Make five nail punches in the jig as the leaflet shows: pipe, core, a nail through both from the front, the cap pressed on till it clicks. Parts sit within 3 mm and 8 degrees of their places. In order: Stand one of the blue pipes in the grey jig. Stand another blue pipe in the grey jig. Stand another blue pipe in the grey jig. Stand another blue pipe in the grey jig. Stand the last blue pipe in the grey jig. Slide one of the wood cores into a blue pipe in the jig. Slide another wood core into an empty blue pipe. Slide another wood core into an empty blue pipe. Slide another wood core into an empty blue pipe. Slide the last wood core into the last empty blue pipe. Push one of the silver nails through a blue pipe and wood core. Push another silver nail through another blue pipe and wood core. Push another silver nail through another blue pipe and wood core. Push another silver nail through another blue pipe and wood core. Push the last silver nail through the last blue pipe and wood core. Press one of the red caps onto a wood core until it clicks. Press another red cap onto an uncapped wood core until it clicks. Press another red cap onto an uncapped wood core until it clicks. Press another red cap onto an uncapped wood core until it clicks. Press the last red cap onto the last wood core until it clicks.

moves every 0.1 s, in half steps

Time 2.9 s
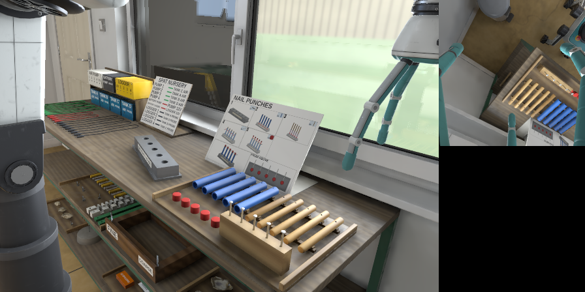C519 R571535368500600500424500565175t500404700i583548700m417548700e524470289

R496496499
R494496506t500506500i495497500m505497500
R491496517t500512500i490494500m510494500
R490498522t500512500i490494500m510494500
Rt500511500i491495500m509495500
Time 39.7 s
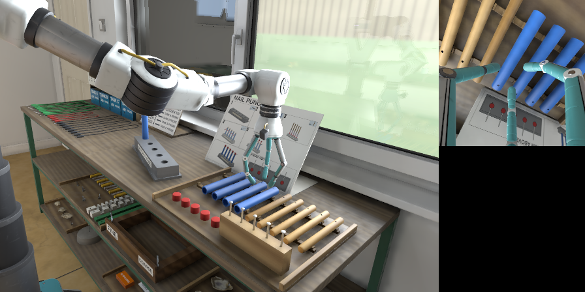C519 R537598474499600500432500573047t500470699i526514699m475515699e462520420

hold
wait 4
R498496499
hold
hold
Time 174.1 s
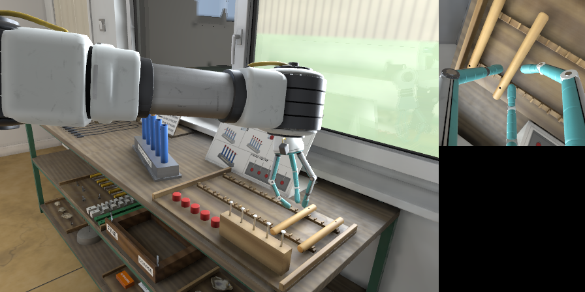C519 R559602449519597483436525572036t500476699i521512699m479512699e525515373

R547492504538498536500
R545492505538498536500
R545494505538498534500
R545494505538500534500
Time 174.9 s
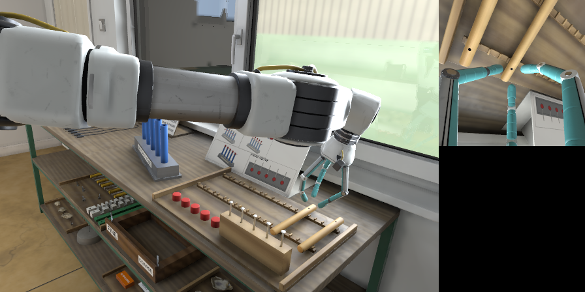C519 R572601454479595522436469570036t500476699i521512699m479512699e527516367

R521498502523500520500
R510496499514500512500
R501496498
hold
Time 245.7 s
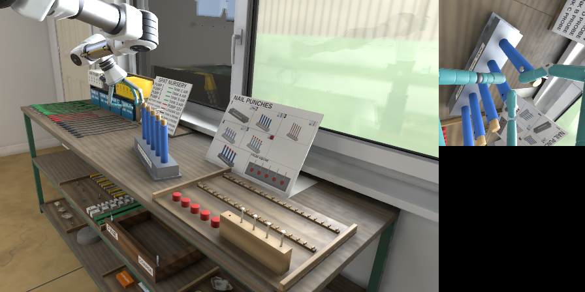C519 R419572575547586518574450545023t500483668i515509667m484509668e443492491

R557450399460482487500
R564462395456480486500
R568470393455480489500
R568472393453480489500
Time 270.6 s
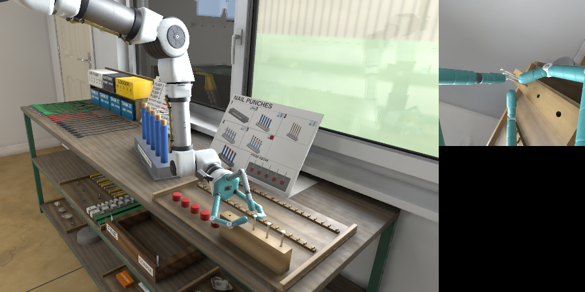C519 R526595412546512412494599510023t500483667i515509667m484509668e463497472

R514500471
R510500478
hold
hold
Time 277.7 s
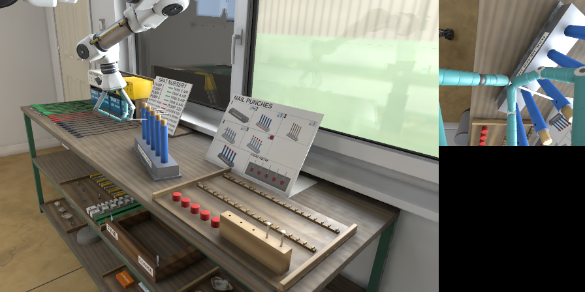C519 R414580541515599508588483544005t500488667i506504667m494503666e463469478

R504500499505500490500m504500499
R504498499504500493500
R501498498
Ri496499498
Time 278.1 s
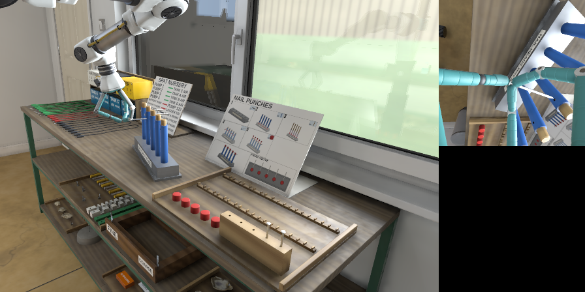C519 R415580541521597510587477543005t500488666i507504667m494504667e463470479

hold
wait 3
R500498494
hold
hold
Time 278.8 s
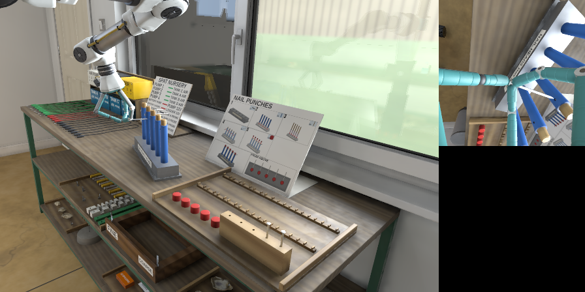C519 R415581541521597510587477543005t500488666i506504667m494504667e463470479

hold
hold
R502496499501502498500
R504496501
R506498500501502498500t500500501
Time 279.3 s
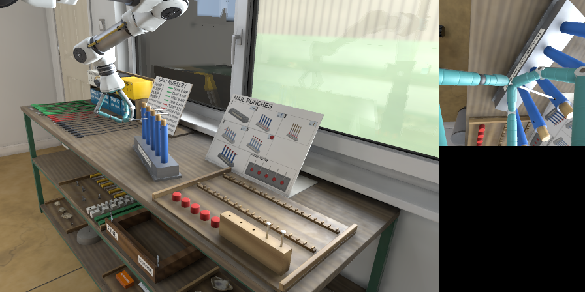C519 R415580541522597511587476543005t500488667i506504667m494504667e463471479

R508500498
R510502497
R510502497
R510500499t500501499
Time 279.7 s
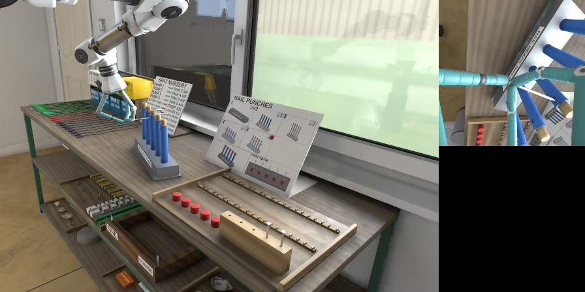C519 R417581541522597511587475542005t500487668i506504667m494504667e463470478

R510498499
R511496501
R511496503
hold
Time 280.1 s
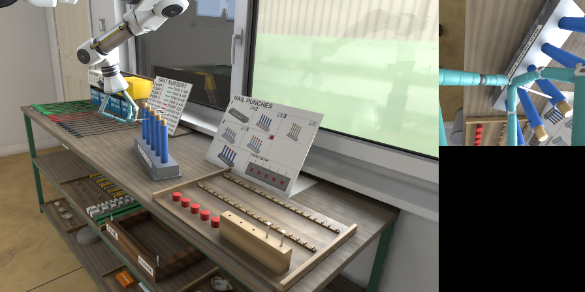C519 R418581542522597511587475542005t500488667i506504667m494504667e463469478

hold
hold
Rm503499498
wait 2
R501496498
R504496499
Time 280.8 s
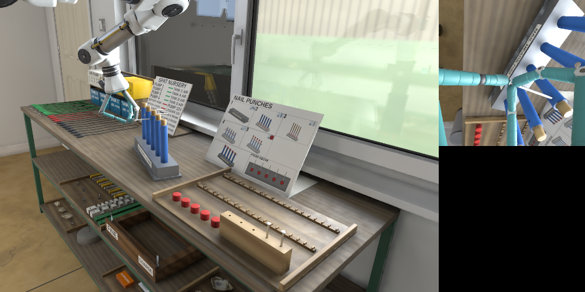C519 R419581542522597511587475542005t500488667i506504667m494503667e463469478

R504496501
R504498501
hold
hold
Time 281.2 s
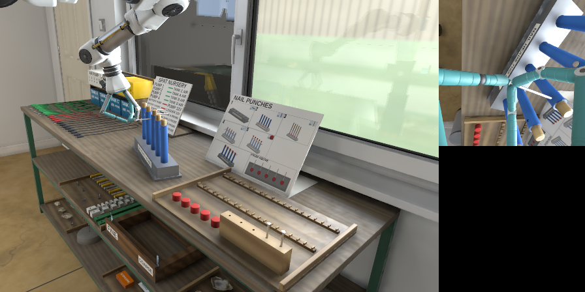C519 R420581543522597511587475542005t500488667i506504667m494503667e463469478

hold
R507498502
R515498508
R527498513
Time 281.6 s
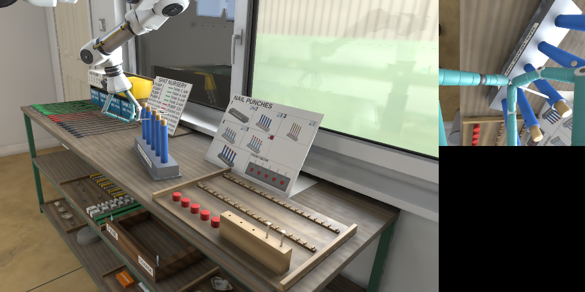C519 R421581544522597511587475542005t500488667i506504667m494503667e463469478

R532498515
R534498515
R531498513
R521498508
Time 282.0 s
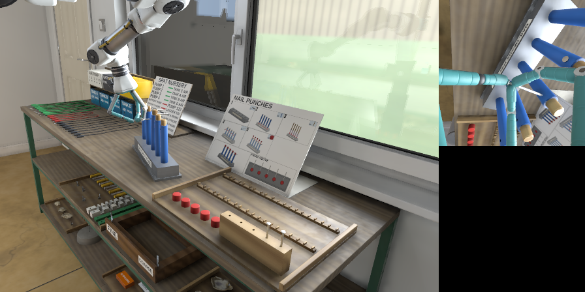C519 R425581546522597511587476543005t500486667i506503666m494502666e464468477

R516498505i495500498m504500499
Rt500502499
Rt500503499m505500499
hold
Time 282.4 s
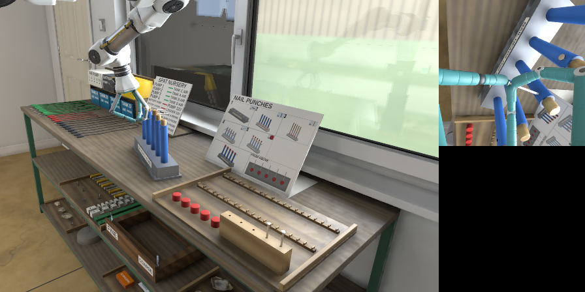C519 R427581547522597511587475543005t500487667i506503666m494502666e464467477

hold
R501498498
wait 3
Rt500502499i497500499m503500499
Rt500501500i499500500m501500500
Rt500499500i501500500m499500500
Rt500498500i501501500m499501500
Rt500497500i502502500m498502500
Rt500497500i502502500m498502500
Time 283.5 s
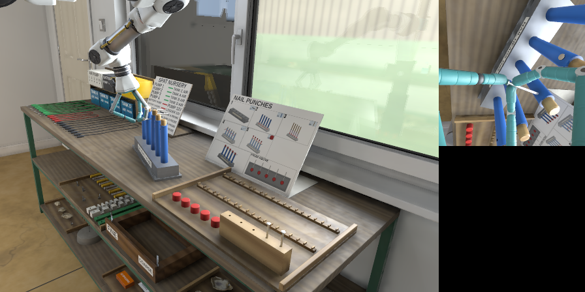C519 R427581547522597511587475542009t500484667i508504666m492503666e464467477

Rt500495500i507504500m493505500
Ri506504501m494504501
Rt500498500
hold
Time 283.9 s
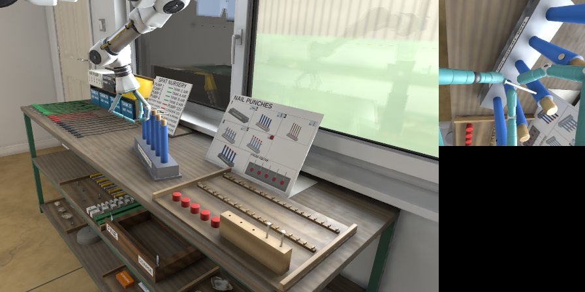C519 R427582547522597511587475542022t500480667i514508667m486508667e464467477

R496496495501500498500t500501500
R496498493503498491500
R491500490508498485500t500501500
R483500486509498481500t500502500
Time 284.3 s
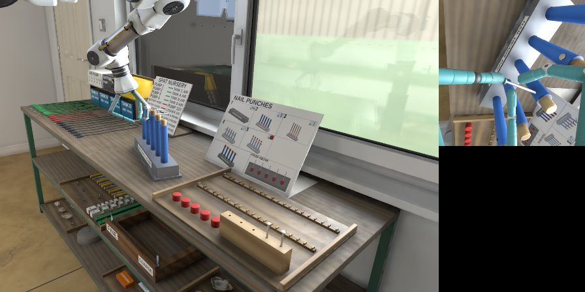C519 R427581547526596512586471543022t500481667i514508667m486508667e464468478

R478498484510500478500t500502500
R474496483512500478500t500502500
R474496485512500478500
R478498488512500478500
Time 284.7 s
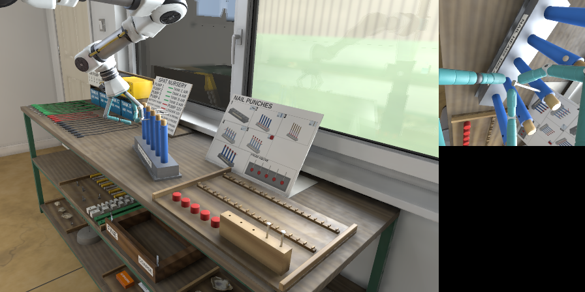C519 R424581545537591518581459541021t500483667i514508667m486508667e461474480

R483500491511500480500
hold
hold
hold
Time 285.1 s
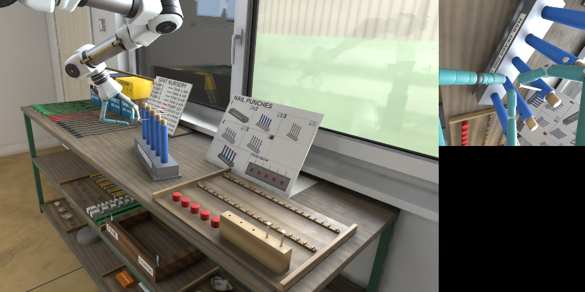C519 R422581545545587522578450539020t500483667i514508667m486508667e459480481

hold
R496498495t500501500i499499500m501500500
Rt500505500i496498500m504498500
hold
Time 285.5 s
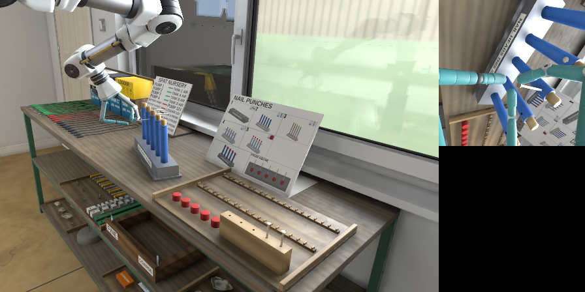C519 R422581544545587522578450539018t500485667i513508667m487507667e459480481

R499496498t500505500i496498500m504498500
R504496501t500505497i494496497m506497497
R511496503t500501500i499499500m501499500
R521496506t500504498i496497498m505497498
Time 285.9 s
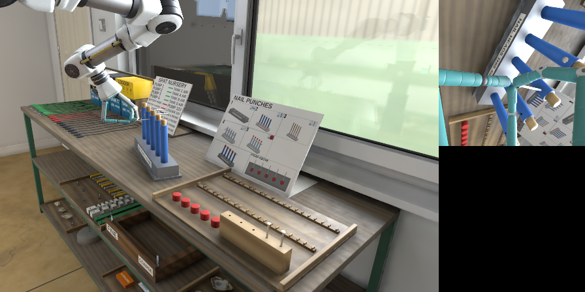C519 R422581545545587522577450539005t500491666i507504666m493504666e459480481

R528496510t500499502i502501502m498501502
R536498516
R541498519
R546496519
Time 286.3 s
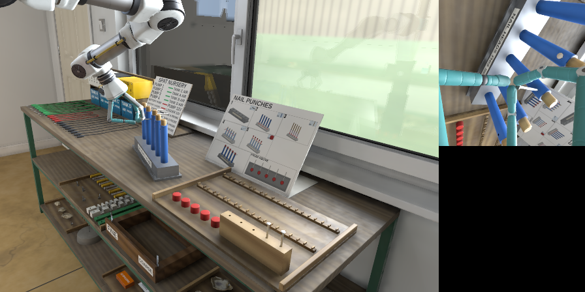C519 R428581547545587522577450539007t500490667i509505667m491505667e460477481

R546496519
R545496518
R541496517
R531496513
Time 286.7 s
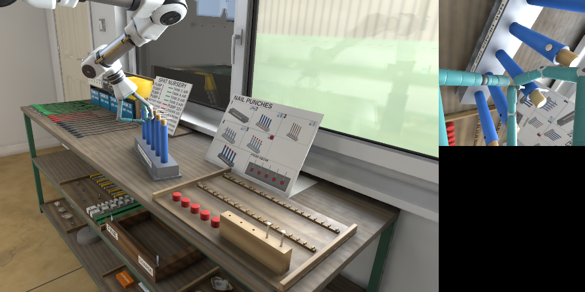C519 R435581551545587522578450539008t500490667i509505667m491505667e462474479

R521498506
hold
R504496499
hold
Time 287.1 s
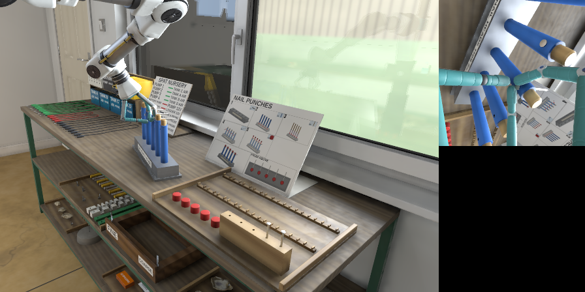C519 R438581552545587522578450539008t500490667i509505667m491505667e462473479

hold
hold
R484484488t500497500i502502500m498502500
R470470476498500499500t500492500i507505500m493505500
R472446456491496497500t500493500i507505500
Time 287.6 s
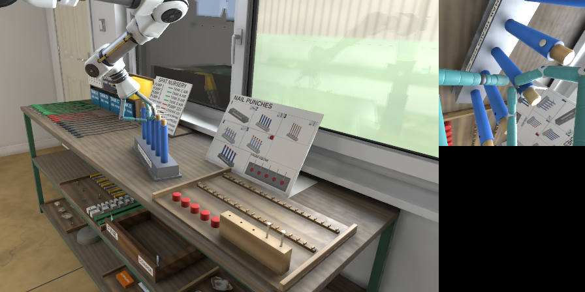C519 R436580551545587522577450539014t500487667i512507667m489507667e462473479

R490426438483492493500i504502500m496502500
R518424421472486490500
R542434412464482486500
R557452407458480486500i499500500
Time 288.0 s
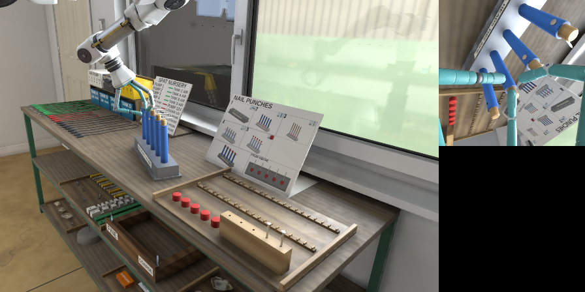C519 R437569540548587514572452550023t500483668i516509667m484509668e465464476

R564464407456480486500
R567472406455482489500
R567474404455482489500
R567476404455482491500
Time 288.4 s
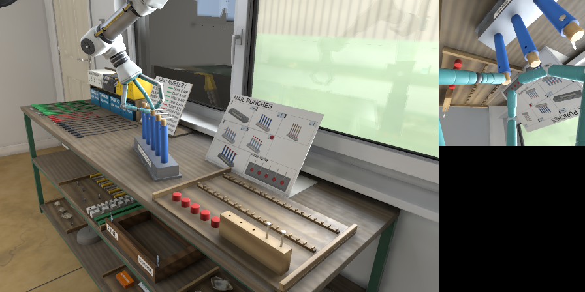C519 R448564524553585499562462569023t500483668i515509667m484509667e467453471

R567476406454482493500e510456472
R566476407455482495500e506456473
R567480406453482496500
R567490406453482498500
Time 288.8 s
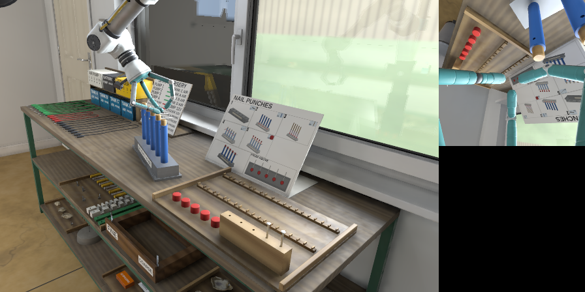C519 R460560508557580484552479582023t500483668i515509667m484509667e468444467

R566502407453484498500
R567514406454484499500
R567524406453486502500
R567530406453486504500
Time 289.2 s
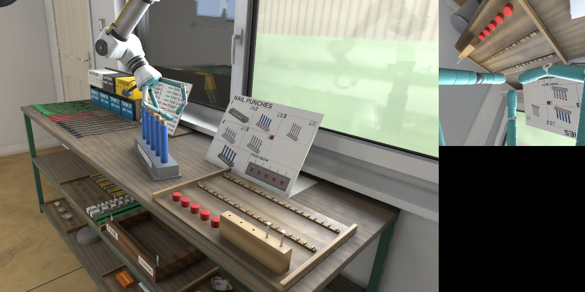C519 R471562492560574469544502590023t500483668i515509667m484509667e468440465

R567534406453486504500
R567536406454486506500
R567536406454488506500
R567536406452488508500
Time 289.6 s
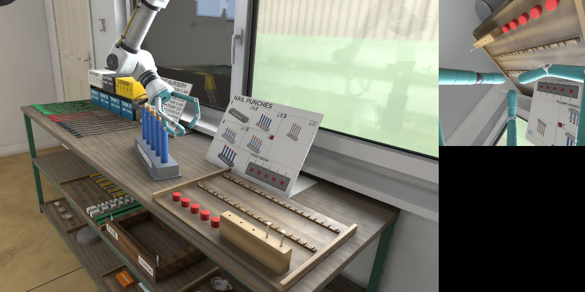C519 R482567476561565455537527589023t500483668i515509667m484509667e467441467

R567538406453490510500
R567538406454490512500
R569538404454492512500
R569538404454492514500
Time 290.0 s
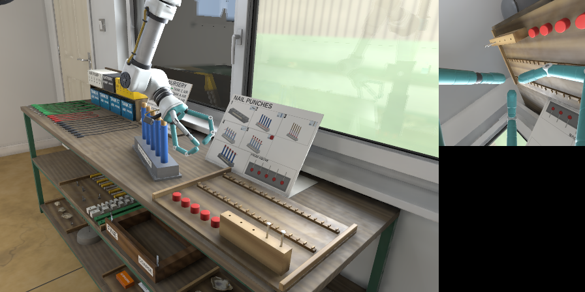C519 R494573460560555442529552580023t500483668i515509667m484509667e466447470

R569538406454494514500
R567538406455494516500
R567538406455496518500
R567538406455496518500
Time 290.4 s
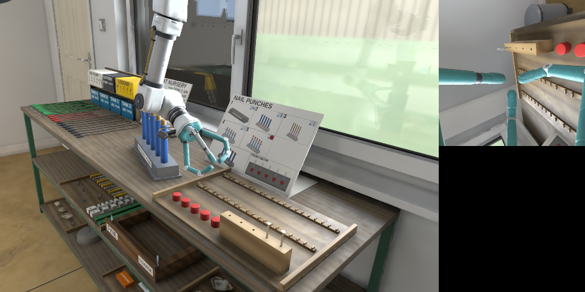C519 R505579444558544431521574564023t500483668i515509667m484509667e466456473

R569538404456498520500
R569538404456498520500
R569538404456500522500
R569540406456502522500
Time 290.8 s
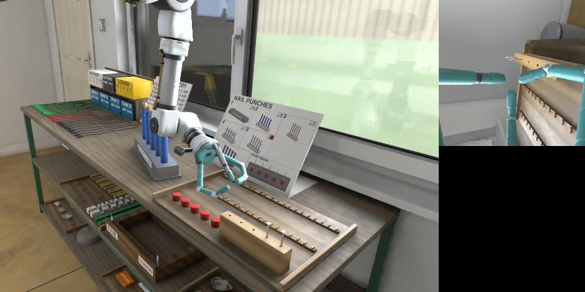C519 R516585428554531422512589543023t500483668i515509667m484509667e466470474

R567540406459502523500
R566540409461504522500
R560540417465504521500
R550534430470504518500
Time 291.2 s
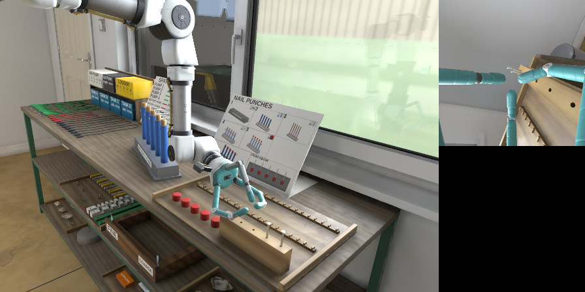C519 R527591413549518415500598521023t500483668i515509667m484509667e466488472

R536528445477502513500e487592479
R521516466486502509500
hold
R503500495
